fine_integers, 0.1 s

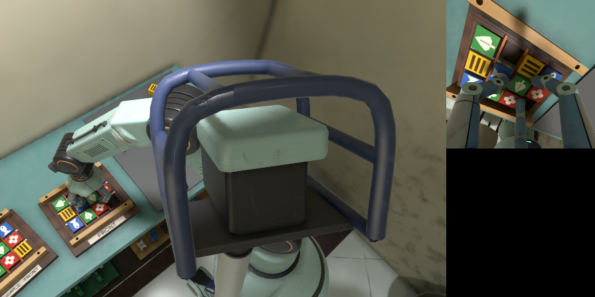R 403 288 61, 0 0 -100, 4 -100 0, 45, tips 0 -30 146, 26 15 146, -27 15 146. Base. Camera -106 386 1132, 32 -41 -85, -64 -76 12
40261,28825,6104,31374,592,40,4461,0,-2984,14625,2616,1466,14646,-2703,1536,14633,0,0,0

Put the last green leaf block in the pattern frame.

40644,28354,7492,31324,933,39,5065,0,-3156,14623,2847,1650,14648,-2938,1723,14635,-13,18,0
